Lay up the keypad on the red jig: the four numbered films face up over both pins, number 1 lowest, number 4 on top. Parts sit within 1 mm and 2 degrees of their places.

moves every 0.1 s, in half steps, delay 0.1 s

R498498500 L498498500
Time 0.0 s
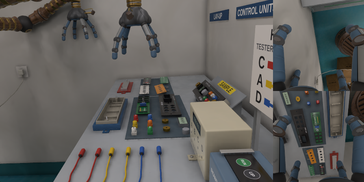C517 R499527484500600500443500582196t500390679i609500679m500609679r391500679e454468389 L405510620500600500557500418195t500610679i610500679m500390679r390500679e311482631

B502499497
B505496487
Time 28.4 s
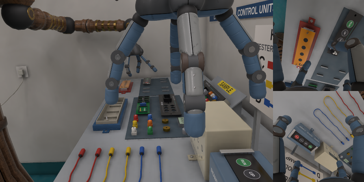C517 R517527329500600500507500600196t500390679i609500679m500609679r391500679e423469285 L492569589500600500539500592080t500550679i646500658m500451679r354500657e389491609

L519498509502420500500
L519498511502420500500
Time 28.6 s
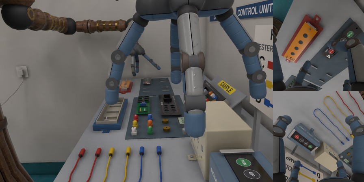C517 R517527329500600500507500600196t500390679i609500679m500609679r391500679e423469285 L494569590500600500508500600080t500550679i646500657m500451679r354500657e390492609

L519498509500420498500e524508494
L519498509500418500500e524504494
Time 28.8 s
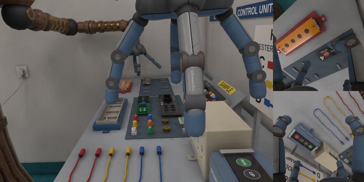C517 R517527329500600500507500600196t500390679i609500679m500609679r391500679e423469285 L496569591500600500477500597080t500550679i646500657m500451679r354500657e393494608

L521498508500418500500e529510492
L523498510500420500500e527512492
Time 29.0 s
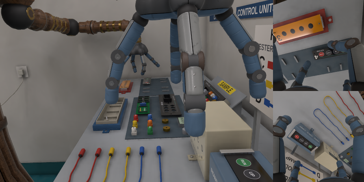C517 R517527329500600500507500600196t500390679i609500679m500609679r391500679e423468285 L499569592500600500447500585080t500550679i646500657m500451679r354500657e395494608

L523498512502420500500e527510492
L525502512502420498500e527510492
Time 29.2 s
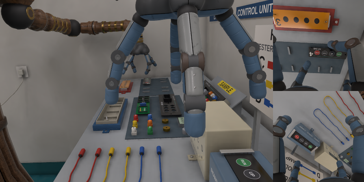C517 R517527329500600500507500600196t500390679i609500679m500609679r391500679e423468285 L502569594499600500424500565080t500550679i646500657m500451679r354500657e397495607

L529506514500422498500
L529516514500434500500
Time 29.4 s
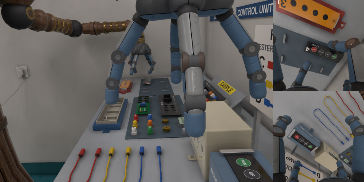C517 R517527329500600500507500600196t500390679i609500679m500609679r391500679e423468285 L505569596500600500407500538080t500550679i646500657m500451679r354500657e400496606

L525524512500452500500
L519528509502474498500
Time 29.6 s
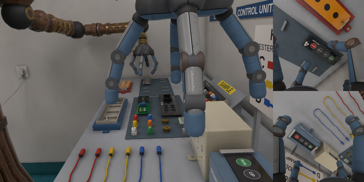C517 R517527329500600500507500600196t500390679i609500679m500609679r391500679e423468285 L508572597499600500401499515080t500550679i646500657m500451679r354500657e403499605

L510530505
L502516502
